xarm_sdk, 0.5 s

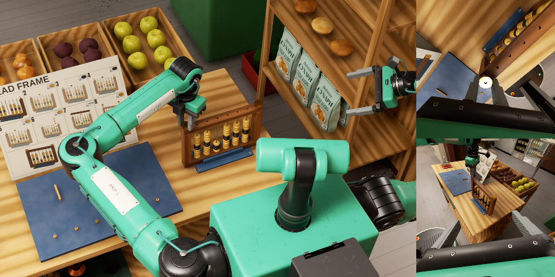R 413 -375 359, 51 70 -50, 86 -45 25, 110. L 601 50 204, 0 0 -100, -81 -58 0, 26. Base. Camera -590 475 1588, 61 -25 -75, -36 -93 2
right.set_servo_cartesian([413.0, -375.0, 359.2, 153.2, -56.1, 85.1])
right.set_gripper_position(850)
left.set_servo_cartesian([601.3, 49.9, 204.5, -179.9, -0.2, -54.4])
left.set_gripper_position(198)
base.move(0.0, 0.0, 0.0)

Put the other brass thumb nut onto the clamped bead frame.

right.set_servo_cartesian([413.1, -374.9, 359.2, 153.1, -56.1, 85.2])
left.set_servo_cartesian([600.6, 49.2, 202.5, -179.9, -0.2, -114.5])
left.set_gripper_position(0)
